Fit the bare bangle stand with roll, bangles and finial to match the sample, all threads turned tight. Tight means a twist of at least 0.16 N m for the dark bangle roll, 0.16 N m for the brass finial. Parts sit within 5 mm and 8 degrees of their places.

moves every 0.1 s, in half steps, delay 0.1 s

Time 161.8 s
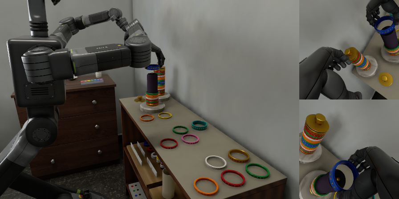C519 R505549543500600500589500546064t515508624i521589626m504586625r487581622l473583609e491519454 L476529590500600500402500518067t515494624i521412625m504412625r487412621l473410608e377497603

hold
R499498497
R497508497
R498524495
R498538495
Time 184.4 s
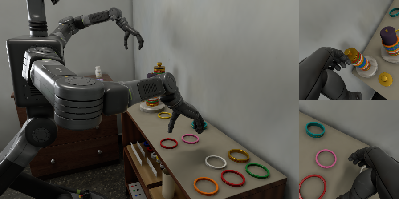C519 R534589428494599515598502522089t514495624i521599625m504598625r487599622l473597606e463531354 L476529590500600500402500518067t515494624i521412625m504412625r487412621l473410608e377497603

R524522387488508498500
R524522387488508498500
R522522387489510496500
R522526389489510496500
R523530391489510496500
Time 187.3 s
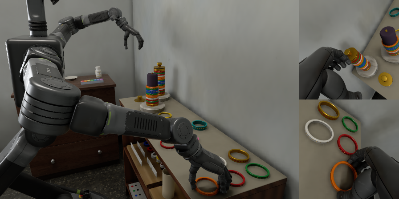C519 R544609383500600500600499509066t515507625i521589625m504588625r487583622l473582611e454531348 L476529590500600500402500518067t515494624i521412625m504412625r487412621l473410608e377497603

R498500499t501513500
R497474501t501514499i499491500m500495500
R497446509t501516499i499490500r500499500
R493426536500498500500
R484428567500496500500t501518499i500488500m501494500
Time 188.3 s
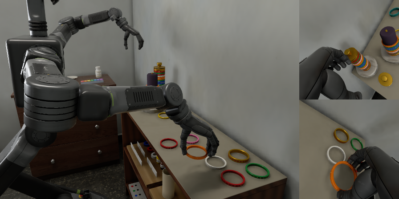C519 R538590408500600500599500514064t515508625i521588626m503586625r487582622l472583609e458529350 L476529590500600500402500518067t515494624i521412625m504412625r487412621l473410608e377497603

R472462611500492500500
R472462611499492502500
R471460613500490500500
R472462611500492500500
R472462611502492501500
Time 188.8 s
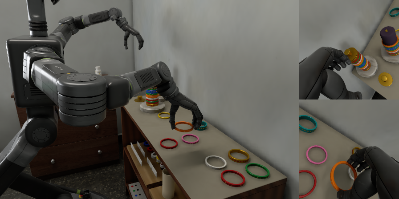C519 R531580435500600500598500522064t515508625i521588626m503586625r487582622l472583609e472531361 L476529590500600500402500518067t515494624i521412625m504412625r487412621l473410608e377497603

R471460613502492501500
R472460611500492500500e564492575
R472460611500492500500
R472460611500492500500
R472460611500492500500
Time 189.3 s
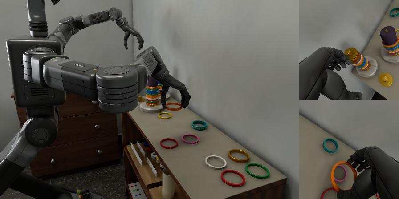C519 R524571463500600500596500528064t515508625i521588626m503586625r487582622l472583609e487529380 L476529590500600500402500518067t515494624i521412625m504412625r487412621l473410608e377498603

R472460611500490500500
R470460610500490500500
R470460610500492500500
R471462609502494501500
R471462609502492501500
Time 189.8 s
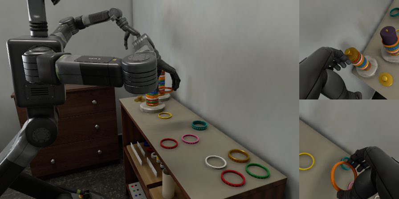C519 R518562491500600500594500535064t515508625i521588626m503586625r487582622l472583609e497525406 L476529590500600500402500518067t515494624i521412625m504412625r487412621l473410608e377498603

R471460609501492498500
R473462607501492498500
R473466609501492498500
R470472610502490501500
R469480612502490501500
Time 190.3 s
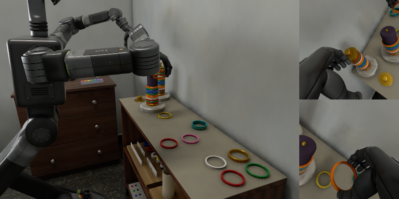C519 R511553519500600500591500541064t515508625i521588626m503586625r487582622l472583609e497519434 L476529591500600500402500518067t515494624i521412625m504412625r487412621l473410608e377498603

R471488607502492501500
R475494591501492498500
R481496568
R491498535
hold
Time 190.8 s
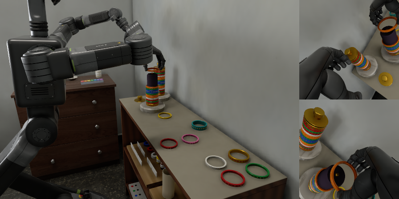C519 R505551542500600499588501547064t515508625i521588626m503586625r487582622l472583609e491516453 L476530591500600499402500518067t515494624i521412625m504412625r487412621l473410608e377497603

hold
hold
hold
hold
hold
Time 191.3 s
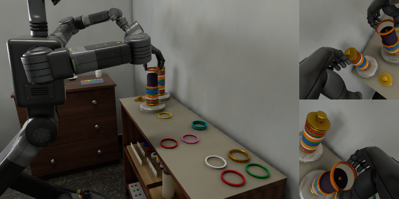C519 R505551543500600500589500547064t515508625i521588626m503586625r487582622l472583609e491516453 L476529590500600500402500518067t515494624i521412625m504412625r487412621l473410608e377497603

R496496494
hold
hold
hold
hold
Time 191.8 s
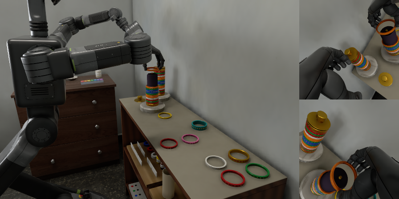C519 R505551542500600500589500547064t515508625i521588626m503586625r487582622l472583609e492516452 L476529590500600500402500518067t515494624i521412625m504412625r487412621l473410608e377497603

R501518498
R501536496
R501546496502498501500
R500540496504498501500
R498532495512500507500
R501524492523500513500t500520498m502493499
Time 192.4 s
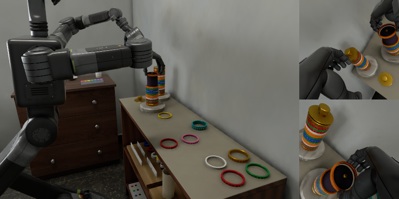C519 R505560542499600502588500547064t515508625i521588626m503586625r487582622l472583609e493522450 L476529590500600500402500518067t515494624i521412625m504412625r487412621l473410608e377497603

R503522491532500516500
R504524489535500519500e514562443
R502526490537500520500
R503528491537500520500
R503528491537502520500
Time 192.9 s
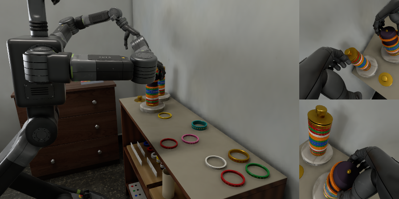C519 R505566542484594529588500547064t514508625i521588626m505587625r487582622l472583609e496536436 L476529590500600500402500518067t515494624i521412625m504412625r487412621l473410608e377497603

R503528491535502519500
R501526492531500515500
R500522494524500511500
R500512496512500507500
hold
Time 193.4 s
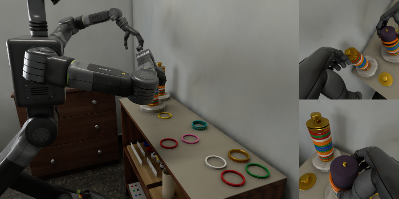C519 R505572541473581552588500547064t514508625i521588626m505586625r487582622l472583609e495548426 L476529590500600500402500518067t515494624i521412625m504412625r487412621l473410608e377497603

hold
Rt501516499i499490500m500495500
Rt501505500i500497500m500498500
Rt500499500i500501500m500501500r500501500
Rt500499500i500501500m500501500r500502500l500502500
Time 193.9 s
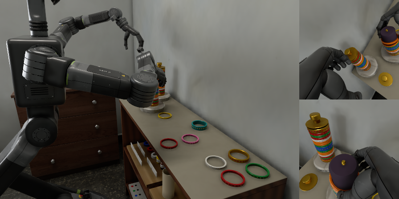C519 R505572541472581552588500547066t515507625i522589626m505587625r487582622l472583609e495548426 L476529590500600500402500518067t515494624i521412625m504412625r487412621l473410608e377497603

Rt500498500i500502500m500502500r500503500l500503500
Rt500498500i500503500m500502500r500503500l500503500
Rt500494500i500506500m500505500r500507500l500506500
Rt500490500i500510500m500509500r500514500l501511497
Ri500506500
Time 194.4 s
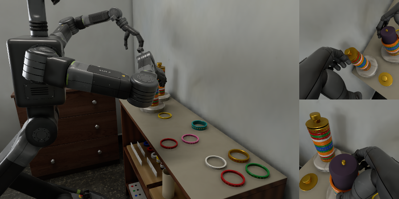C519 R505572542472581552588500547080t514500625i522597626m505594625r487592622l472593608e495548426 L476529590500600500402500518067t515494624i521412625m504412625r487412621l473410608e377497603

Rl500506497
R502496494t501499500i499499500
R512488474493500495500
R526478448486500493500
R538472420480502491500
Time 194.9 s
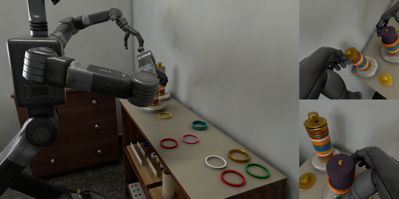C519 R508571537474584548588500547088t515495625i521598626m505598625r487599622l473595607e496545423 L476529591500600499402500518067t515494624i521412625m504412625r487412621l473410608e377497603

R544478403478504490500
R545496395482506491500
R544514393483510494500
R543524390486512497500
R542526392486512497500
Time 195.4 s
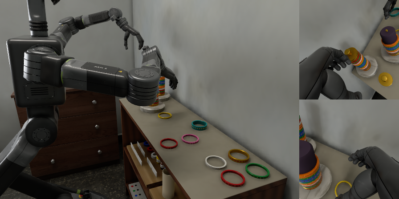C519 R519571512483592536591501541088t515495625i521598626m505598625r487599622l473595607e496539406 L476529590500600500402500518067t515494624i521412625m504412625r487412621l473410608e377497603

R542528392486512497500
R542528392488514498500
R542528392488514498500
R540528391488512498500
R542528392486512497500
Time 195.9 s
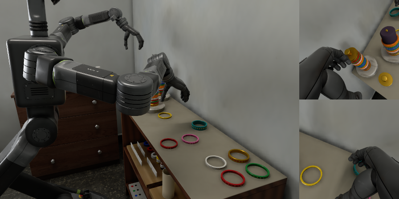C519 R530579485488595528595503530088t515495625i521598626m505598625r487599622l473595607e490539387 L476529590500600500402500518067t515494624i521412625m504412625r487412621l473410608e377497603

R543528390486514497500
R542526392486514497500
R542528392488514498500
R541528394489512496500
R541528394489512496500
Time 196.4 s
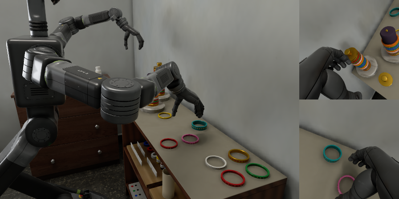C519 R541586458493598518598503519088t515495625i521598626m505598625r487599622l473595607e482538374 L476529590500600500402500518067t515494624i521412625m504412625r487412621l473410608e377497603

R543526390486514497500
R541526394486514497500
R541528394486514497500
R541530394489514496500
R541534394489514496500
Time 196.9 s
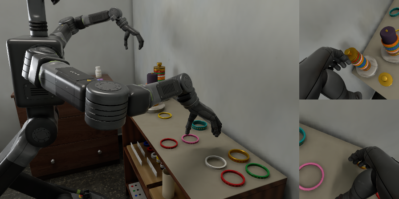C519 R552594431497600508600502507088t515495625i521598626m505598625r487599622l473595607e476538366 L476529590500600500402500518067t515494624i521412625m504412625r487412621l473410608e377497603

R539536399489512496500
R533534416488510498500
R525528439490508498500
R512514466
hold
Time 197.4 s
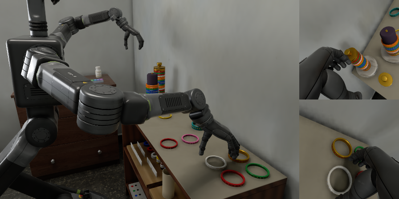C519 R560602412499600500600501499088t515495625i521598626m505598625r487599622l473595607e474539364 L476529590500600500402500518067t515494624i521412625m504412625r487412621l473410608e377497603

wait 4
R499498502
hold
R499498502
hold
hold
hold
